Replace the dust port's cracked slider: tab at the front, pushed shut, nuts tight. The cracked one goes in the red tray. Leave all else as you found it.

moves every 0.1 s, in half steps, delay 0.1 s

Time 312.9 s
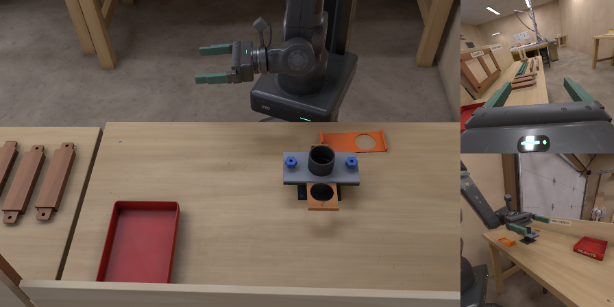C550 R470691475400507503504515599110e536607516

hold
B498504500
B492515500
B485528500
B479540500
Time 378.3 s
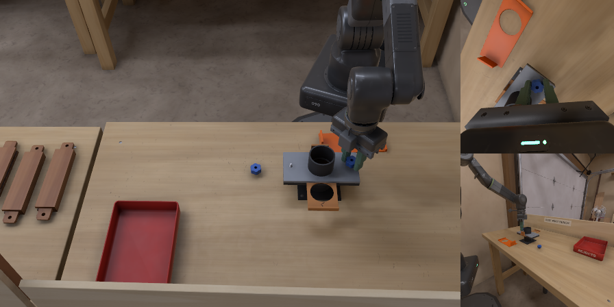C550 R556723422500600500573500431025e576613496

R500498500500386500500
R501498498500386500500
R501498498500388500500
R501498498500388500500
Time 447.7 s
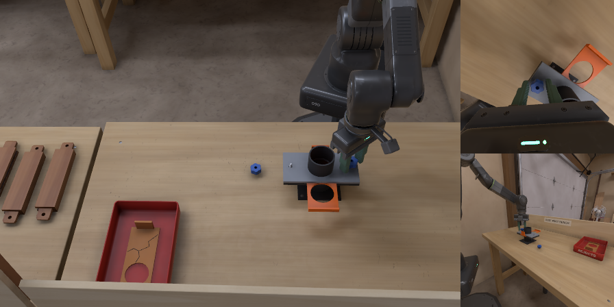C550 R556724422500600501424501435035e576613495

R500498503500388500500
R500498500500386500500
R500500500500386500500
R499500502500386500500
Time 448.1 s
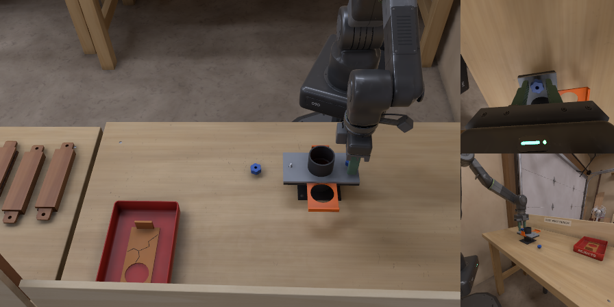C550 R556724422500600501498501400035e576613495

R500500503500386500500
R500498503500386500500
R500498503500386500500
R499498502500386500500
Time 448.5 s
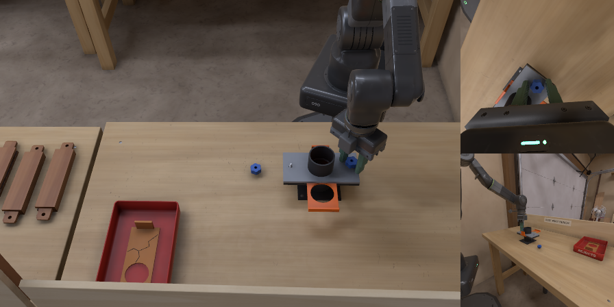C550 R556724422499600500573501432035e576613495

R500500500500388500500
R500500500500388500500
R500498503500386500500
R500498503500386500500
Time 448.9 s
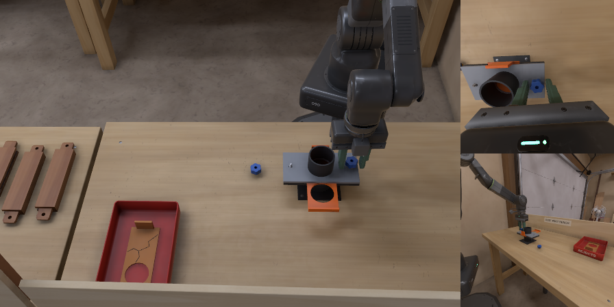C550 R556724422500600500600500509035e576613495

R500498503500386500500
R500500500500386500500
R499498502500386500500
R500498503500386500500
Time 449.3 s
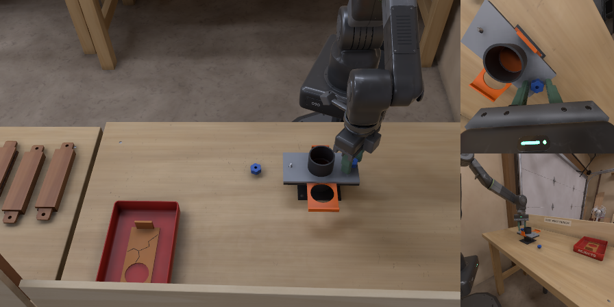C550 R556724422500600500559500581035e576613496

R500498503500386500500
R502500501500386500500
R500500500500386500500
R499498502500386500500
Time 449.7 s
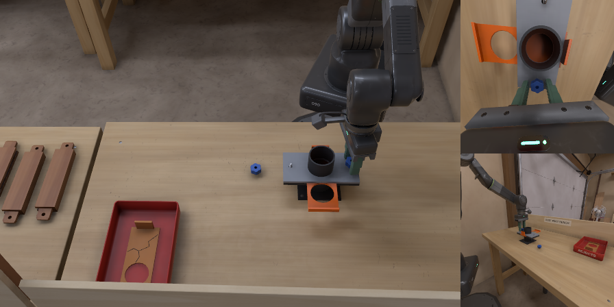C550 R556724422500600500478500598035e576613495

R500498503500388500500
R500498503500388500500
R500500503500394500500
R499500502498432499500
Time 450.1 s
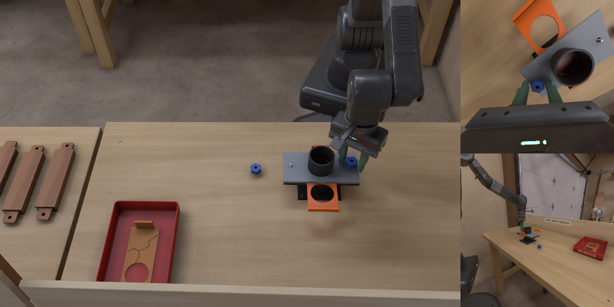C550 R556724422500600501413500549035e576613495

hold
R499498502500496500500
hold
R502498501500500500465
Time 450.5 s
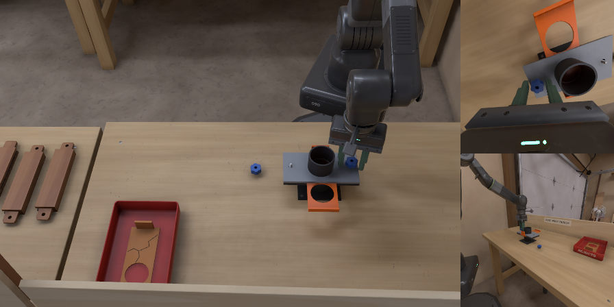C550 R556724422500600500405500531035e576613495

hold
hold
hold
hold
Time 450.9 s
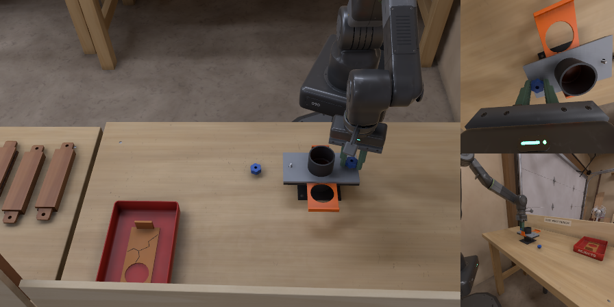C550 R556724422500600500405500531025e576613495

hold
R502500501500508500500
R502500501500550500500
R500500500500596500500
R500500500500618500500
R500500500500620500500
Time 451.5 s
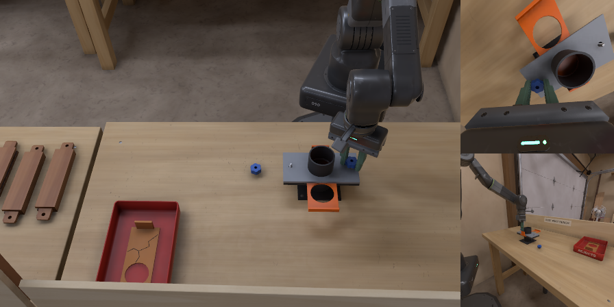C550 R556724422500600500422500562025e576613495

R500500500500620500500
R500500500500622500500
R500500500500622500500
R502500501500622500500
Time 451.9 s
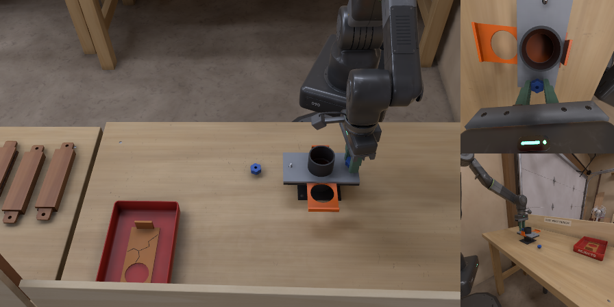C550 R556724422500600500499500600025e576613495

R500500503500622500500
R500500503500620500500
R500500503500620500500
R500500503500622500500
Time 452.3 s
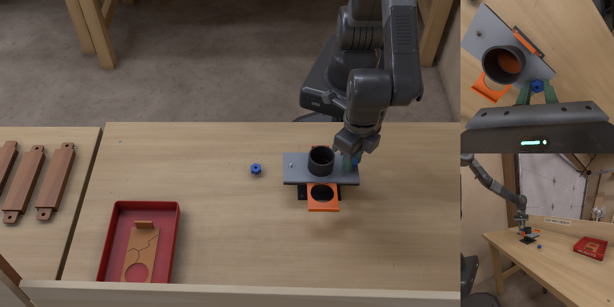C550 R556724422500600500578500563025e576613496

R500500503500622500500
R500500503500620500500
R500500503500620500500
R500500503500620500500
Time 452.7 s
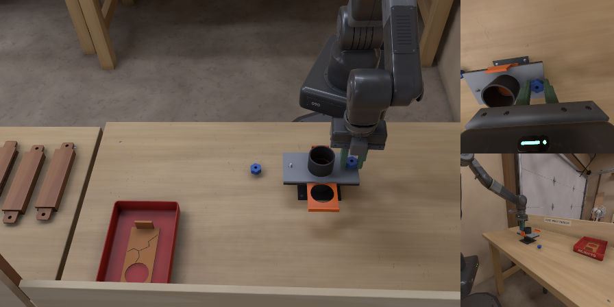C550 R556724422500600500598500478025e576613496

R500500503500622500500
R502500501500622500500
R502500501500620500500
R502500501500620500500
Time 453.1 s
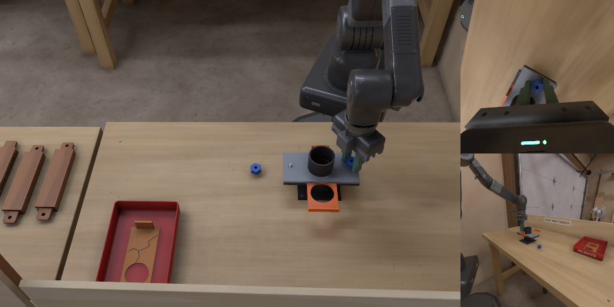C550 R556724422500600500543500410025e576613495

R502500501500620500500
R502500501500622500500
R502500501500622500500
R502500501500612500510
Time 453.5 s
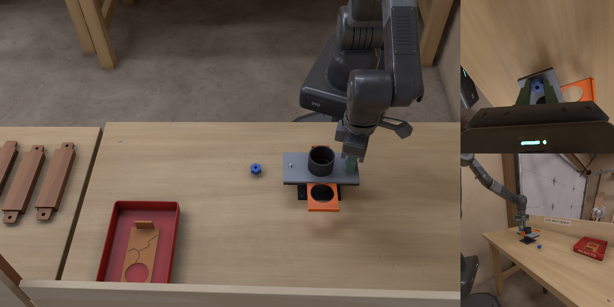C550 R556724422500600500457500410025e576613495

R502500501500570500500
R502500501500526500500
hold
R502500501500500500500
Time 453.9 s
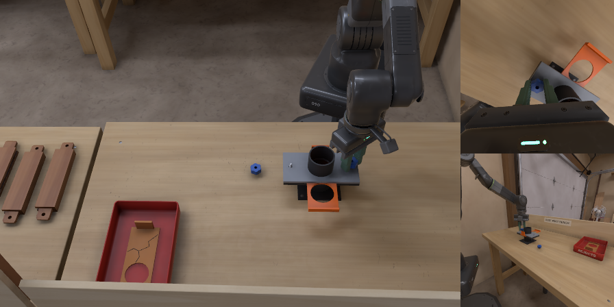C550 R556724422500600500417500445026e576613495

hold
R499498502500492500500
R499498502500452500500
R499498502500410500500
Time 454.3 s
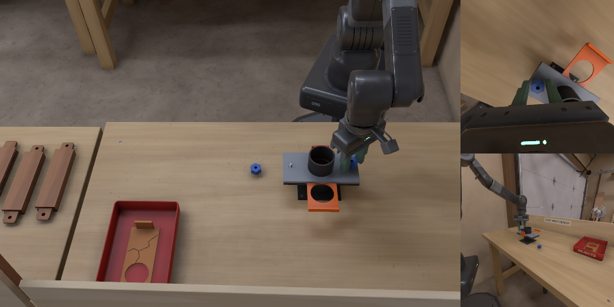C550 R556724422500600501418500443035e576613495

R499500502500388500500
R499500502500384500500
R500498503500386500500
R502498501500386500500
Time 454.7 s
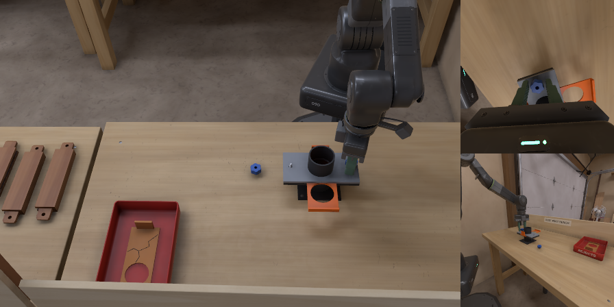C550 R556725422499600500479500402035e576613495

R502498501500384500500
R499500502500384500500
R499498502500384500500
R499498502500386500500
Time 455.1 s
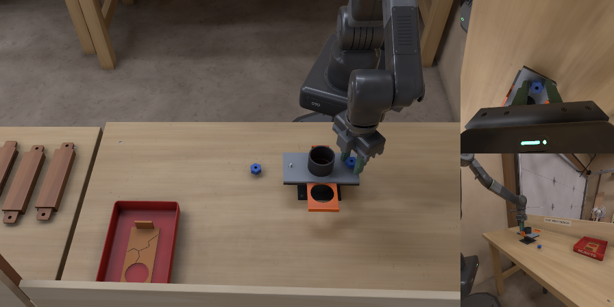C550 R556724422499600500560500420035e576613495

R502498501500386500500
R500500503500384500500
R500500503500384500500
R499498502500384500500
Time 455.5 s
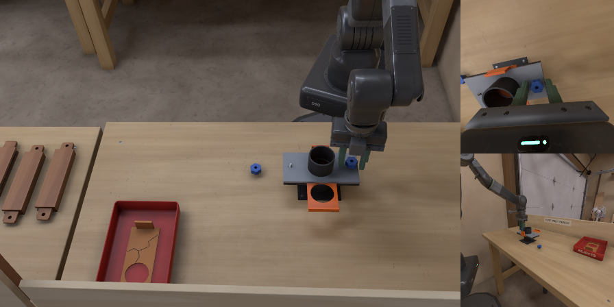C550 R556724422500600499600500493035e576613496

R500498500500386500500
R502500501500386500500
R500500503500384500500
R500498503500384500500
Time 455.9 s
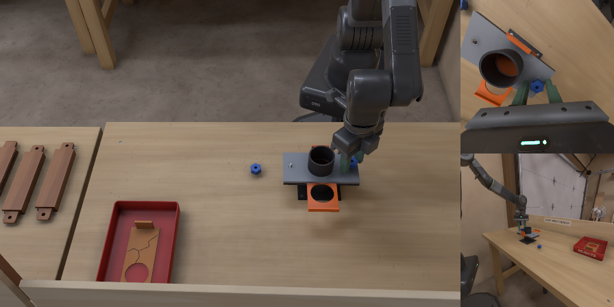C550 R556724422500600500571500570035e576613495

R499498502500384500500
R499498502500384500500
R499500502500386500500
R502500501500394500465
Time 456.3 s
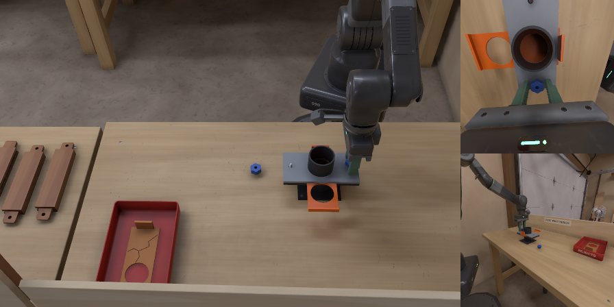C550 R556724422501600500493500600035e576613495

R502498501500432500500
hold
R499498502497496500500
hold
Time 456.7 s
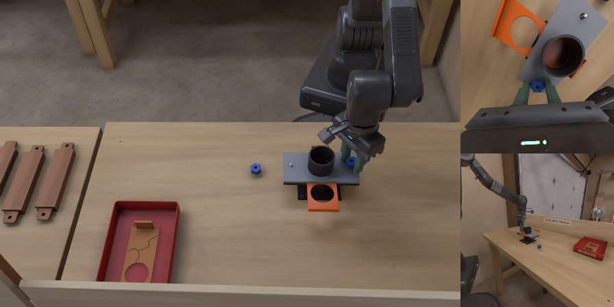C550 R556724422500600501445500583026e576613495

hold
R500500500500508500500
R500500500500550500500
R500500500500594500500
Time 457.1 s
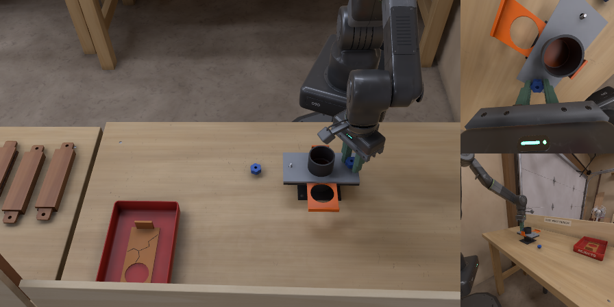C550 R556724422500600500446500584025e576613495

R500500500500616500500
R499500502500620500500
R499500502500620500500
R499500502500620500500
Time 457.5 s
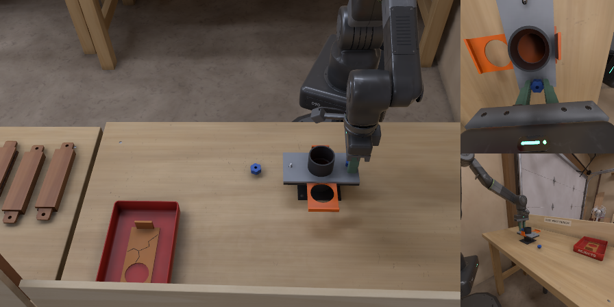C550 R556724422500600500521500598025e576613495

R499500502500622500500
R499500502500622500500
R500500503500620500500
R500500503500620500500
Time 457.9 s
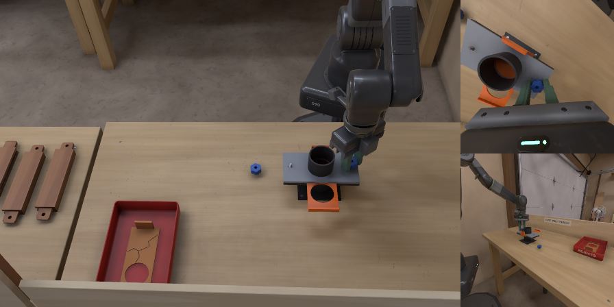C550 R556724422500600500590500545025e576613495

R500500503500620500500
R500500503500620500500
R500500503500620500500
R500500503500620500500
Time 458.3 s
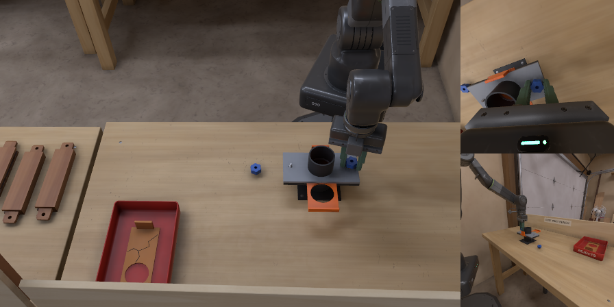C550 R556724422500600500591500458025e576613495

R500500503500620500500
R500500503500620500500
R502500501500620500500
R502500501500618500500
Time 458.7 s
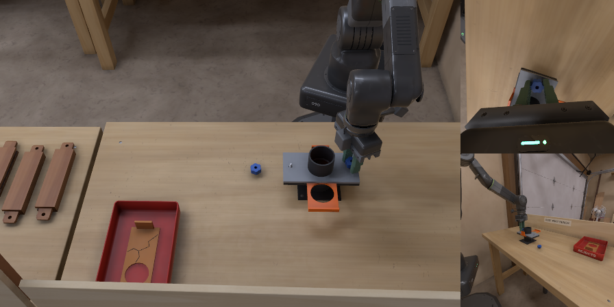C550 R555725422500600500525500403025e576613495

R502500501500604500500
R502500501500590500500
R502500501500582500500
R502500501500582500500
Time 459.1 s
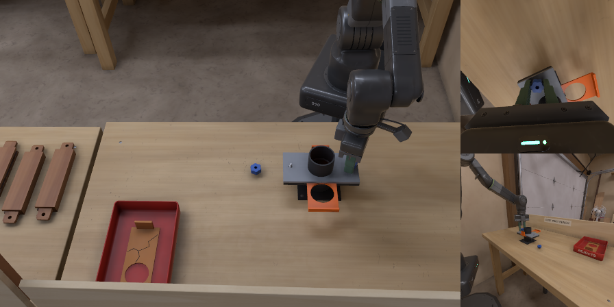C550 R556725422499600500452500412025e576613495

R502500501500584500500
R500500503500578500500
R500500503500550500500
R500500503500522500500
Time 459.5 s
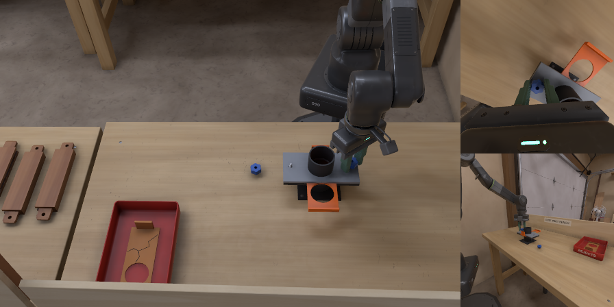C550 R556725422500600501412500452028e576613495

hold
hold
R500500503498500499510
hold
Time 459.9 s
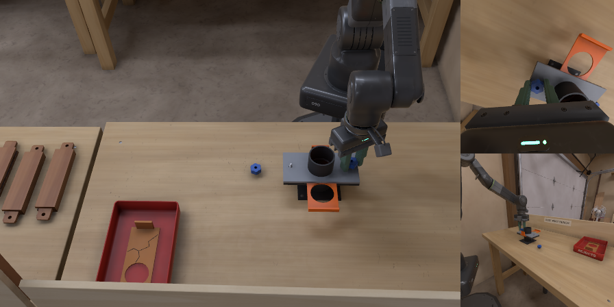C550 R556725422500600501408500460027e576613495

hold
hold
R499494502
R499476502
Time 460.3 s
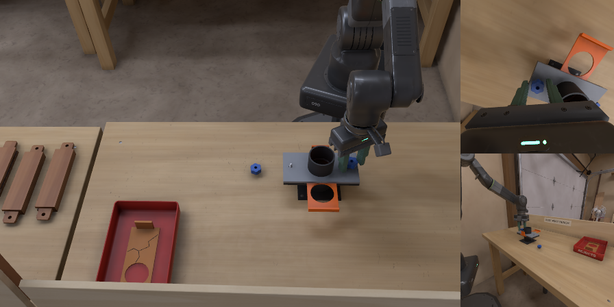C550 R556725422500600500408500460037e576613495

R499456502500496500500
R489440504500472500500
R476434506500446500500
R457444510500426500500
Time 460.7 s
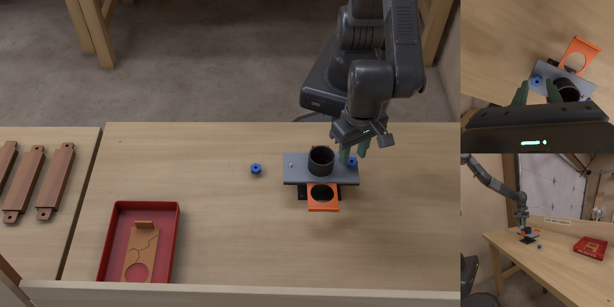C550 R555717422500600500412500452037e576612499

R439462515500414500503
R426482518501410498500
R420496518500410500500
R418508518500412500500
